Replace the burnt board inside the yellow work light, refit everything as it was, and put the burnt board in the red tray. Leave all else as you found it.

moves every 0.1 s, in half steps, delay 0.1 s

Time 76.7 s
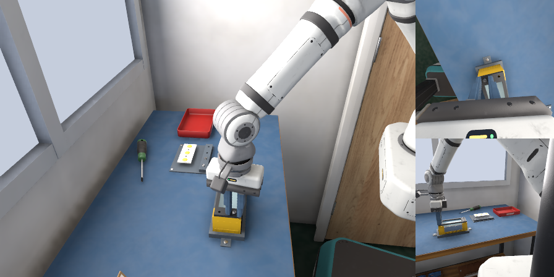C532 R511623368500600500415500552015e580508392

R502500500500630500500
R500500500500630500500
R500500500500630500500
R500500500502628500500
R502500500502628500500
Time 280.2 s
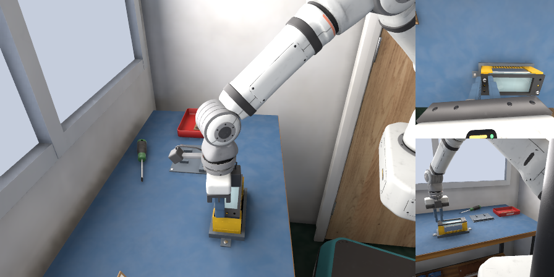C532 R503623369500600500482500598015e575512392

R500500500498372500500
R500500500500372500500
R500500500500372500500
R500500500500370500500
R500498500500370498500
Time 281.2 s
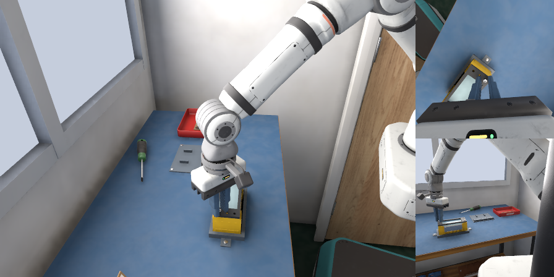C532 R503623369500600500426500433015e576512392

R500500500500494500500
hold
hold
R500496500500550500485
R500494500500600500500
R498496500502628500500
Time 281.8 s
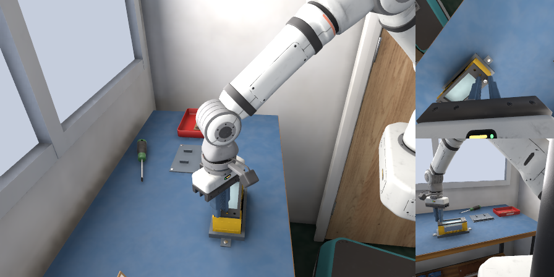C532 R503623369500600500415500448015e576512393

R500498500502630500500
R500500500502630502500
R500500500500628502500
R500500500500628500500
R500500500500630500500
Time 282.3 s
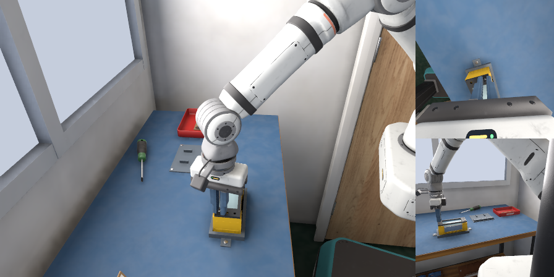C532 R503623369500600500416500554008e576512393

R500500500502630500500
R500500500502628500500
R500500500502628502500
R500500500500630502500
R500500500500630502500
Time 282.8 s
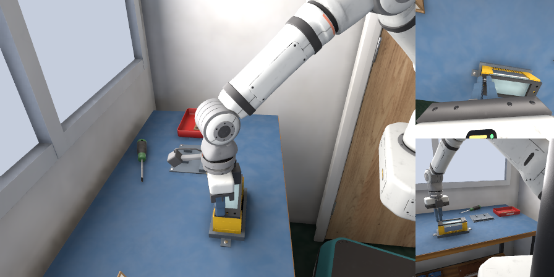C532 R503623369500600500512500599008e576512392

R500500500500628500500
R500500500500628500500
R500500500502630500500
R500500500502630502500
R500500500502628502500
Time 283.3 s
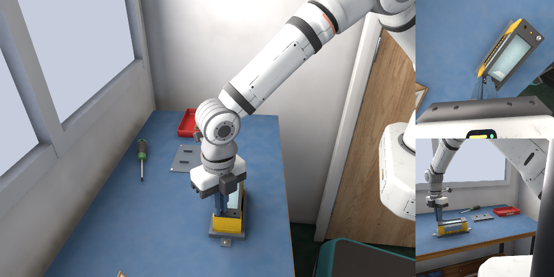C532 R503623369500600500595500532008e576512392

R500500500500628502500
R500500500500630500500
R500500500500630500500
R500500500502612500510
R500500500500530500507
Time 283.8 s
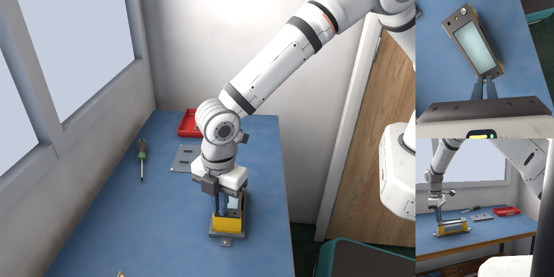C532 R503623369500600500570500429008e575512393

R500498500500438500500
R500498500500384500500
R500498500500370500500
R500500500498370500500
R500500500498370500500
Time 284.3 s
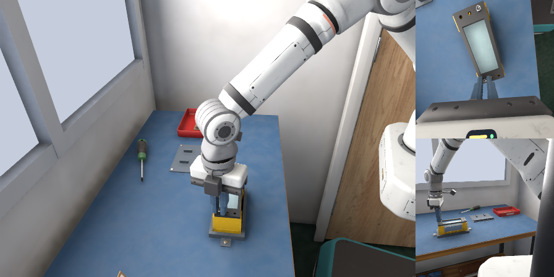C532 R503623369500600500599500485015e576512392

R500500500498372500500
R500498500500372500500
R500500500500370500500
R500500500500370498500
R500500500500370498500
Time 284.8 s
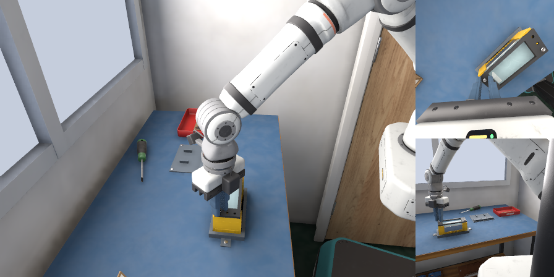C532 R503623369500600500557500582015e576512393

R500498500500372498500
R502500500498372500500
R502500500498372500500
R500500500500370500500
R500498500500370500500
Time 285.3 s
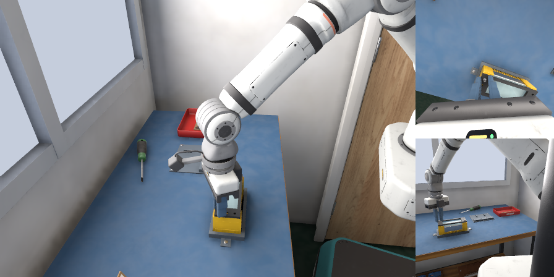C532 R503623369500600500451500587015e576512393

R500500498500370498500
R500500500500372498500
R500500500500372500500
R500500500498372500500
R500498500498370500500
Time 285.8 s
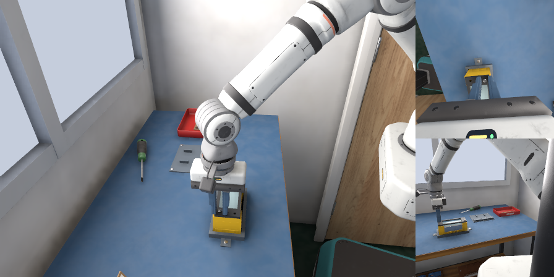C532 R503623369500600500400500493015e576512392

R500500500500370500500
R500500500500370500500
R502498500500372498500
R500498500500372498500
R500500500498380500500
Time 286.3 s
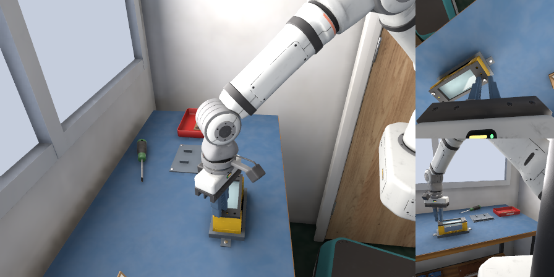C532 R503623369500600500463500407015e576512392

R500500500498420500500
R500500500500466500500
R500500500
hold
hold
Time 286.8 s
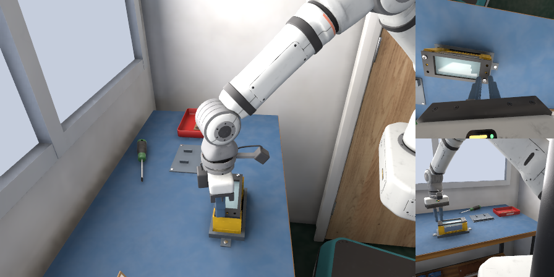C532 R503623369500600500509500400015e576512392

R500498500500550500485
R500498500500600500500
R500500500500628502500
R500500500502628502500
R500500500502628500500
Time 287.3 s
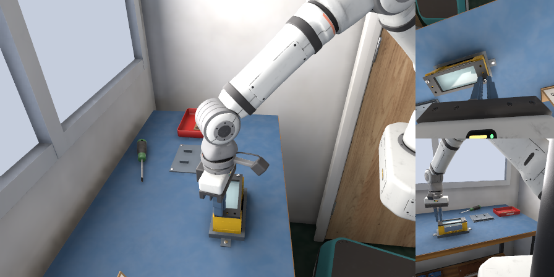C532 R503623369500600500446500416008e576512392

R500500500500630500500
R500500500500630500500
R500500500500630500500
R500500500502628500500
R500500500502628502500
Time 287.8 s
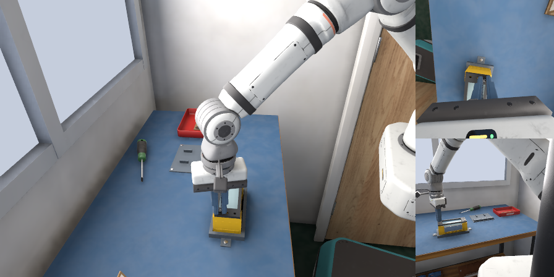C532 R503623369500600500401500512007e576512393

R500500500502630502500
R500500500500630500500
R500502500500628500500
R500502500500628500500
R500502500502630502500
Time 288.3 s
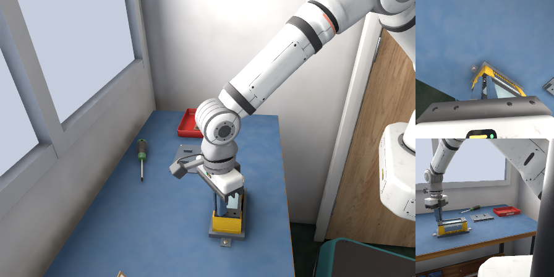C532 R503623369500600500467500595007e575512392

R500502500502630502500
R500502500500630502500
R500502500500628500500
R500502500500628500500
R500502500500628500500
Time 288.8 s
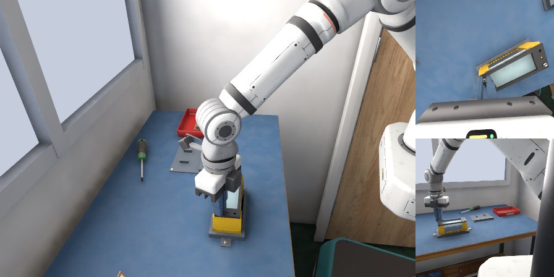C532 R503623369500600500571500570007e576512392

R500502500502630502500
R500502500502630500500
R500502500502630500500
R500502500500628502500
R500502500500628502500
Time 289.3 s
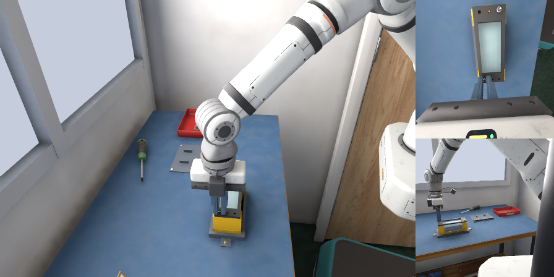C532 R503623369500600500594500466007e576512392

R500502500500612502510
R500502500500530500508
R500500500500438500500
R500500500500384500500
R500498500500372500500
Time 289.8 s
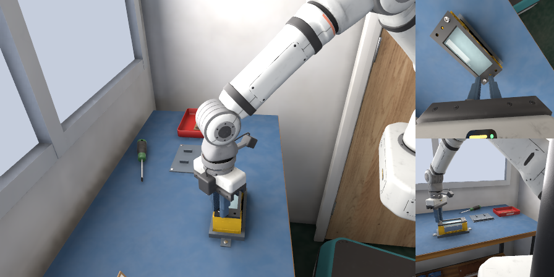C532 R503623369500600500582500443015e576512393

R500500500500370498500
R500500500500370498500
R500500500498370500500
R502498500498372500500
R500498500500372500500
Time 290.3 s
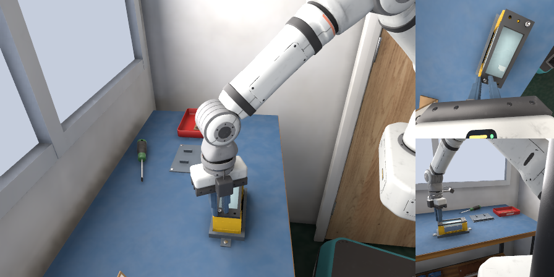C532 R503623369500600500587500550015e576512393

R500500500500372498500
R500500500500370498500
R500500500498370498500
R500498500498370500500
R500500500500372500500
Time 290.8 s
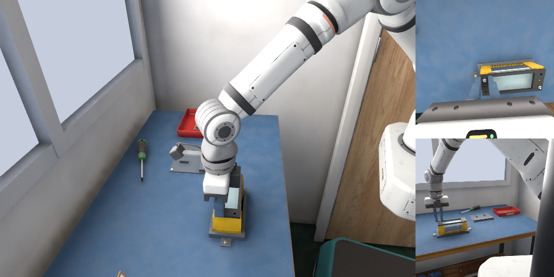C532 R503623369500600500493500600015e575512393

R502500500500372500500
R502500500500372500500
R500498500498370500500
R500498500500370498500
R500500500500370498500
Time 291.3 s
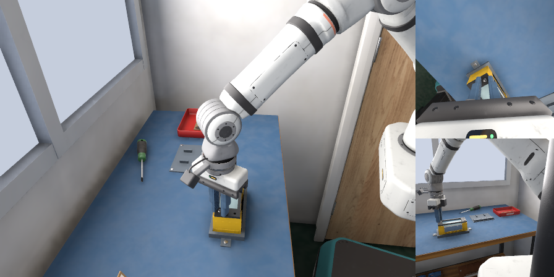C532 R503623369500600500407500537015e576512393

R500500500500372500500
R500500500498372500500
R500500500498380500500
R500500500500420500500
R500500500500466500500
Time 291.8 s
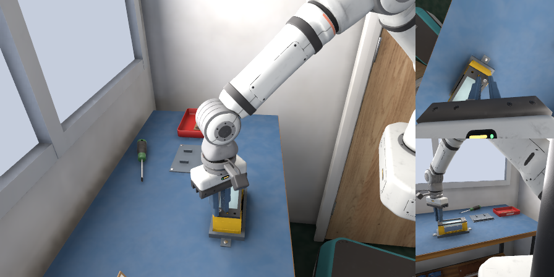C532 R503623369500600500423500436015e575512393

hold
hold
hold
R500498500500550500485
R500498500502600500500
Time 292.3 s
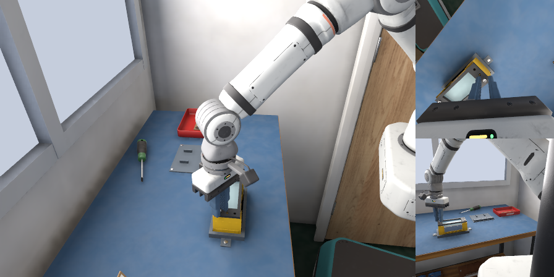C532 R503623369500600500421500439015e575512393

R500500500502628500500
R502500500502628500500
R502500500500628502500
R500500500500630502500
R500500500500630500500
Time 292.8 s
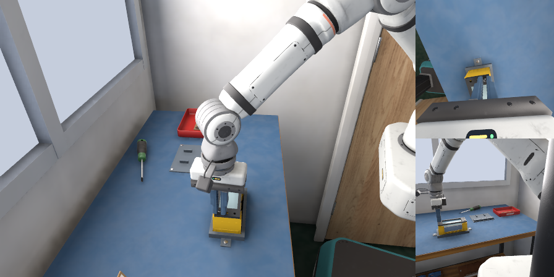C532 R503623369500600500410500544008e576512393

R500500500500630500500
R500500500502628500500
R500500500502628500500
R500500500500628500500
R500500500500630502500
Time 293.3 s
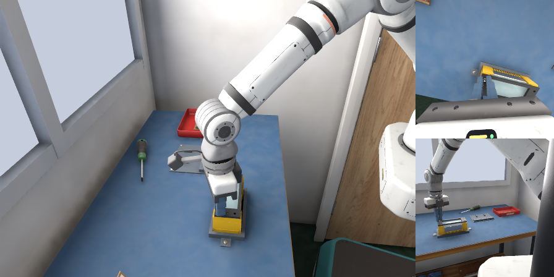C532 R503623369500600500501500600008e575512392

R500500500502630502500
R500502500502630500500
R500502500500628500500
R500502500500628502500
R500502500502630502500
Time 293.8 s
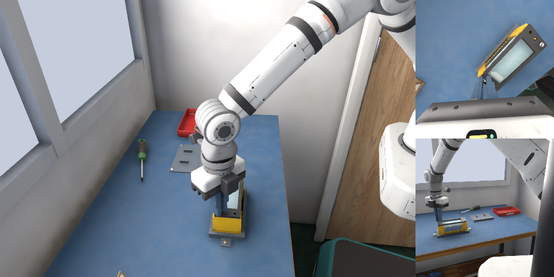C532 R503623369500600500590500543008e576512392

R500502500502630500500
R500502500500630500500
R500502500500628502500
R500502500500628502500
R500502500502612500510
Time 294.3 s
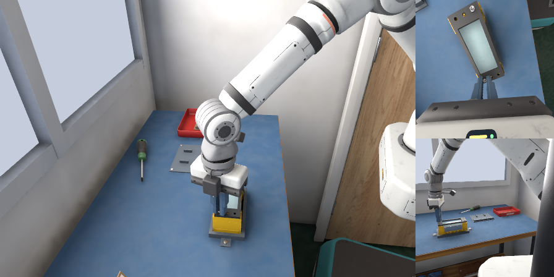C532 R503623369500600500578500437008e576512392

R500502500500530500507
R502502500500438500500
R502502500500384500500
R500498500500372500500
R500498500498370498500
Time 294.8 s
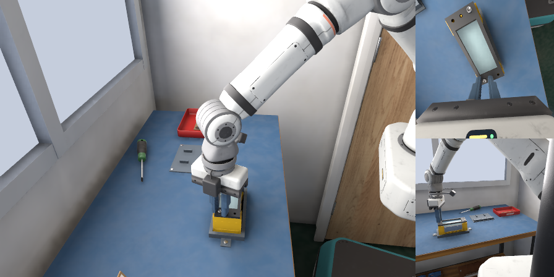C532 R503623369500600500596500473015e576512392

R500498500498370498500
R500500500500370500500
R500500500500370500500
R500500500500370500500
R500500500498372498500
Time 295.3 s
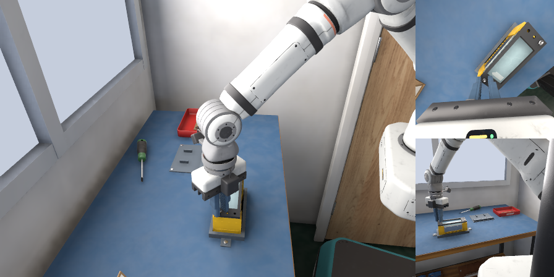C532 R503623369500600500565500576015e576512392

R500500500498372498500
R500498500500372498500
R500500500500370500500
R500500500500370500500
R500500500498370500500
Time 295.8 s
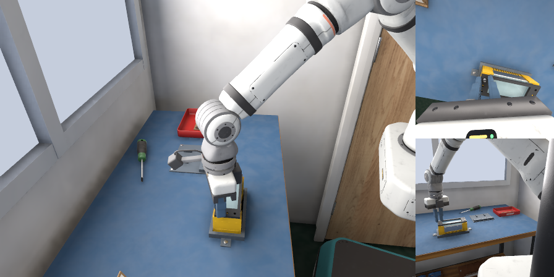C532 R503623369500600500460500592015e575512392

R500498500498372498500
R500498500500372498500
R500500500500372500500
R502500500500370500500
R502500500498370500500
